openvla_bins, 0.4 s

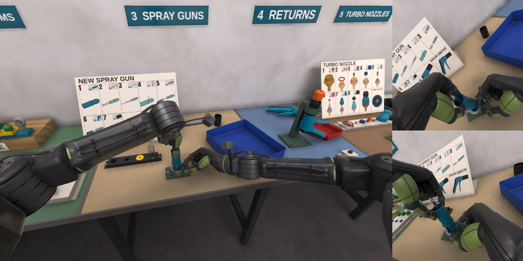R -36 129 608, -86 48 15, -18 -58 79, 4, tips 15 33 124, 16 60 125, 6 44 74, -10 40 66, -21 40 59. L -71 70 581, -1 81 59, 19 58 -79, 14, tips 15 -27 124, 15 -68 125, 7 -45 63, -10 -43 56, -22 -42 51. Base. Head -11 35. Camera 1282, 0 -81 -58

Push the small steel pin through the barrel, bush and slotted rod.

132 127 129 128 128 128 9 128 128 128 128 128 128 128 128 128 128 128 128 128 128 128 128 128 128 128 128 128 1 128 128 128 128 128 128 128 128 128 128 128 128 128 128 128 128 128 128 128 128
